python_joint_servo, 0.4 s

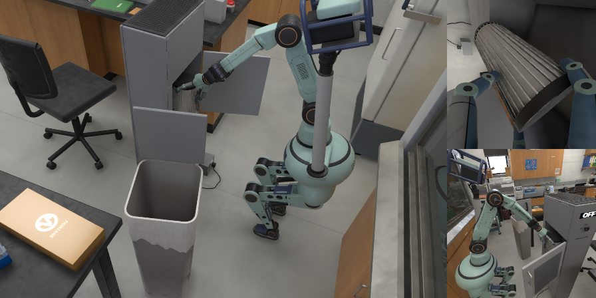R joints -8 13 113 103 -19 -84, 569 0 821, 60 -22 -77, 73 -26 63, 118, tips 0 -51 151, 73 33 146, -65 28 150. Torso joints 88. Camera 21 1307 1869, 18 -68 -71, -93 -35 10
arm.servo_j([-0.132, 0.225, 1.979, 1.804, -0.334, -1.461])
arm.gripper.move(0.118)
arm.move_thumb(0.000, -0.051, 0.151)
arm.move_index(0.073, 0.033, 0.146)
arm.move_middle(-0.065, 0.028, 0.150)
torso.move(0.088)

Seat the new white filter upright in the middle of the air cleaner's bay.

arm.servo_j([-0.114, 0.370, 1.730, 2.048, -0.353, -1.734])
arm.gripper.move(0.104)
arm.move_thumb(0.000, -0.052, 0.151)
arm.move_index(0.034, 0.029, 0.150)
arm.move_middle(-0.022, 0.029, 0.151)
